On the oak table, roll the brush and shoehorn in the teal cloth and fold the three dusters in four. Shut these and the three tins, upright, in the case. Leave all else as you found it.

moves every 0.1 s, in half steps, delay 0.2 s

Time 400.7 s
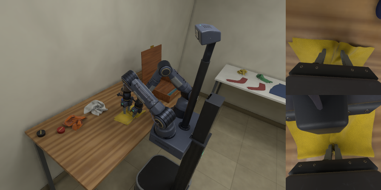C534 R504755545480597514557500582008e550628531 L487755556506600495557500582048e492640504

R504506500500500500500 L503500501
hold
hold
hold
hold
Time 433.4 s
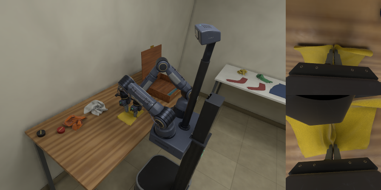C534 R507755545498600500557501582004e548628548 L488754558522596485557500582004e487650505

R504464500 L501464502
R504462500 L500460500
R503460498 L503460501
R502460499 L501460502
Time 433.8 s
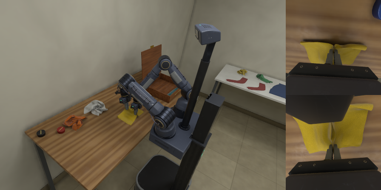C534 R507747545498600500557501582004e552623548 L488747558522596485557500582004e488646503

R502460499 L500458500
R503460498 L500460500
R503458498 L501460502
R503460498 L501460502
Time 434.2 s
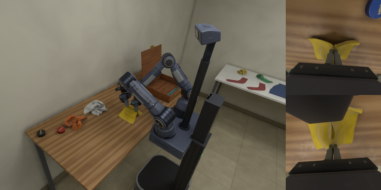C534 R507739544498600500557501582004e557619549 L488739558522596485557500582004e489642501

R502460499 L500456500
R502460499 L500458500
R503460498 L498458501
R504462500 L501462502
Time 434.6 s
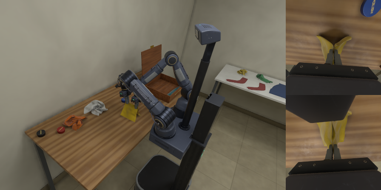C534 R507731544498600500557501582004e562615549 L488730558522596485557500582004e491638499

R503476498 L501474502
R502490499
hold
hold
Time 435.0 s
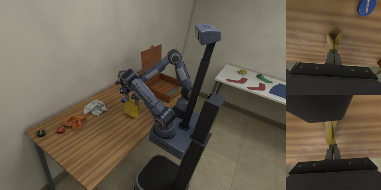C534 R507723544498600500557501582004e566612550 L488723558522596485557500582004e492634497

R503500498
hold
hold
hold
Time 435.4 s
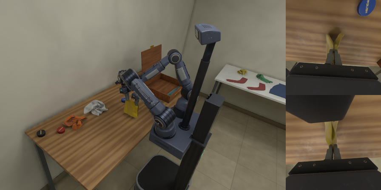C534 R507723544498600500557501582004e566612550 L488723558522596485557500582004e492634497

hold
hold
hold
hold
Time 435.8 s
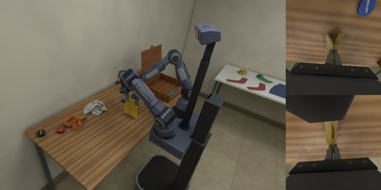C534 R507723544498600500557501582004e566612550 L488723558522596485557500582004e492634497

hold
hold
hold
hold
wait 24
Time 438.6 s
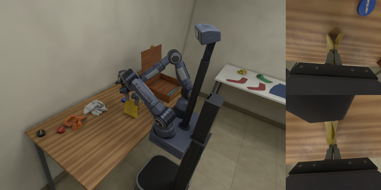C534 R507723544498600500557501582004e566612550 L488723558522596485557500582004e492634497

hold
hold
hold
hold
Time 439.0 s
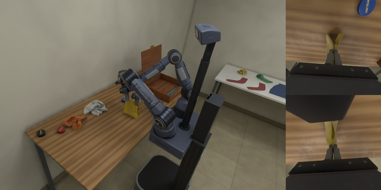C534 R507723544498600500557501582004e566612550 L488723558522596485557500582004e492634497

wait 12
B500499500
B500492500
B501478501
B502462502
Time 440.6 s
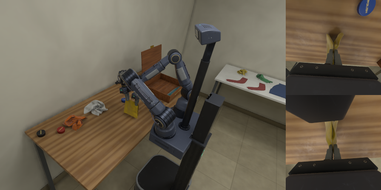C534 R507723544498600500557501582004e566612550 L488723558522596485557500582004e492634498

B502451502
B502443502
B502443503
B502446503
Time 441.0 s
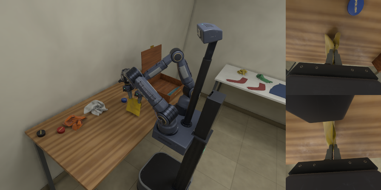C534 R515723556498600500556501583004e574612562 L495723570523596485556500583004e500635509

L499500498500500500500 B501455502
B501468501
B501484501
hold
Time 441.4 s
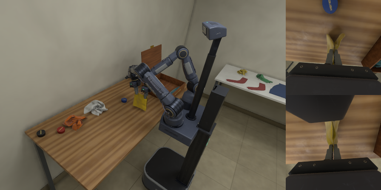C534 R528723576498600500556501583004e587612583 L509723590523596484556500583004e514635530

R499500491502500499500
hold
R505500501
hold
